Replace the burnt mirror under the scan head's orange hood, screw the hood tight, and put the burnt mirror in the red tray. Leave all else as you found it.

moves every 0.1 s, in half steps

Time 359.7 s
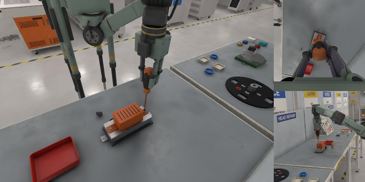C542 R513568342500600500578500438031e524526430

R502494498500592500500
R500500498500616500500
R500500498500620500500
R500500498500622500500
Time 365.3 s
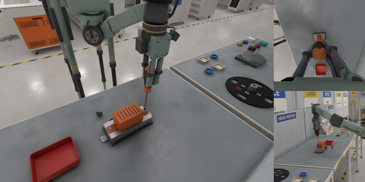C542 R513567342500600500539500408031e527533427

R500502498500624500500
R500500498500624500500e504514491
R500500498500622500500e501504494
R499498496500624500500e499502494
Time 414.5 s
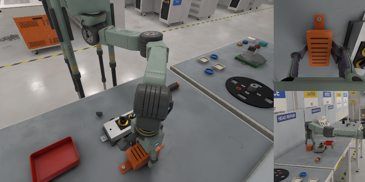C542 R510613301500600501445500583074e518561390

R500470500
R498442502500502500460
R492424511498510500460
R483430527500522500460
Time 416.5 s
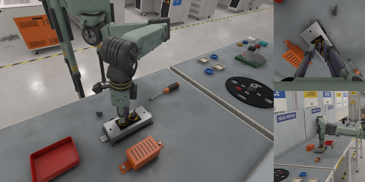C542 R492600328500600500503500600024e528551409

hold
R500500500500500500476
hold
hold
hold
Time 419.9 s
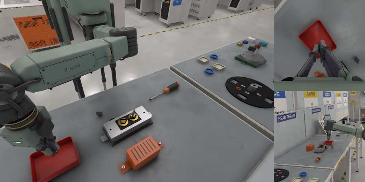C542 R439602297500600500505500600003e491550370

R500526500
R500550500
R502554500
R500536500500500502518
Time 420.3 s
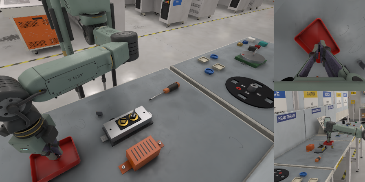C542 R440610297500600500505500600003e492554369

R500516500
hold
hold
hold
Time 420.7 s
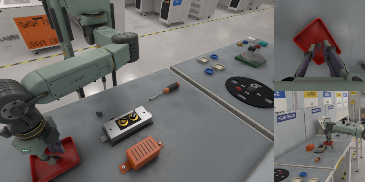C542 R440611297500600500505500600024e493555369

hold
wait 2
R500476500
R503452505
R514446525500498500500
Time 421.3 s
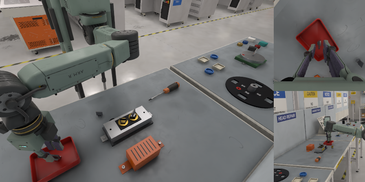C542 R440605297500600500505500600024e493553370

R529462548
R548474579500496500500
R560480601
R566490613502496500500
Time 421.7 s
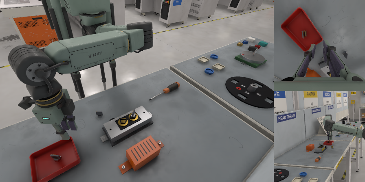C542 R450600314500600499503501600024e506548381

R569500617502496500500
R567510615502496500500
R564516610
R551524585502496500500
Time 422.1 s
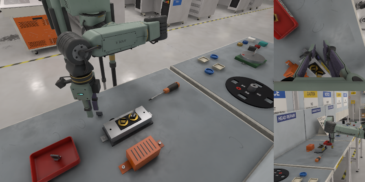C542 R463602337500600499501501600024e523548401

R534528557
R517522530
hold
hold
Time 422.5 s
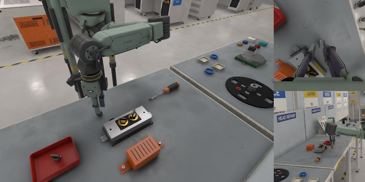C542 R466606342500600499500501600024e527550409

hold
R498516500502498500500
R496530499502494500500
R496534499
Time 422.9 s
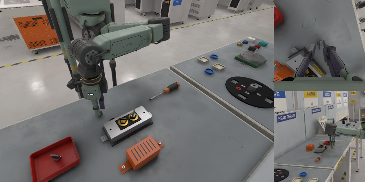C542 R466609342500600501497499600024e527551408

R498526500
R500514500
hold
hold
R500500500500500500476
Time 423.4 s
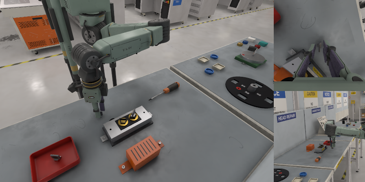C542 R466612342500600501497499600024e527553408

hold
hold
hold
hold
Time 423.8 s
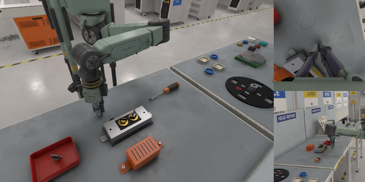C542 R466612342500600501497499600004e527553408

hold
hold
hold
hold
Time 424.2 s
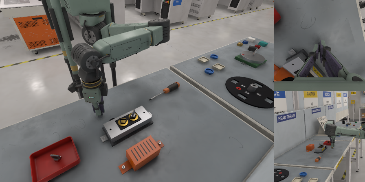C542 R466612342500600501497499600003e527553408

hold
R502474498
R509444494
R530418483498502498500
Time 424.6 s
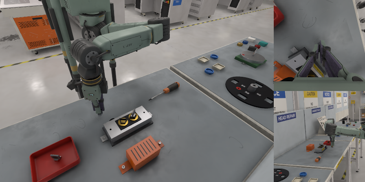C542 R466607342500600500497500600003e527550409

R552410471500504498500
R578414456500506500500
R594430447500506500500
R593458451500506500500
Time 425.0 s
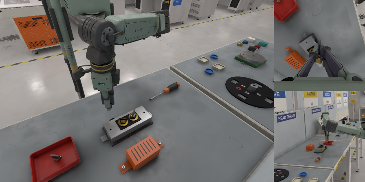C542 R481590334500600500500500600003e526545410

R575484459
R546514474500504498500
R521536486
R507550495
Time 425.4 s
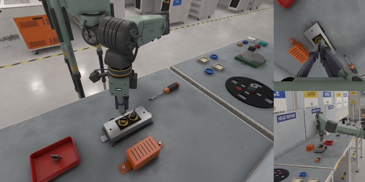C542 R492590328500600501503499600003e526547409

R502550500
R500532500
hold
hold
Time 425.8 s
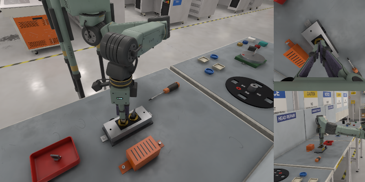C542 R492597328500600501503499600003e527550409

R500500500
hold
R500506500
R500512500
R500516500
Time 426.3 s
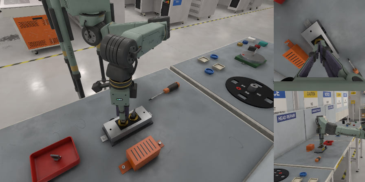C542 R492599328500600501503499600003e527550409

R500516500
R500512500
hold
hold
R500504500500500500518
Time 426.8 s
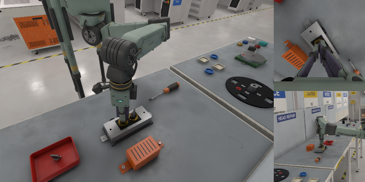C542 R492600328500600500503500600003e528551409

hold
hold
hold
hold
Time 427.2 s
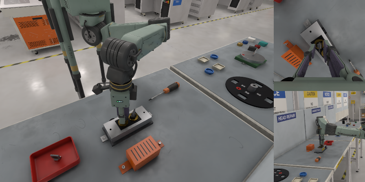C542 R492601328500600500503500600024e528551409

hold
R500488500500500500540
R500464500500500500540
R505452493500492500540
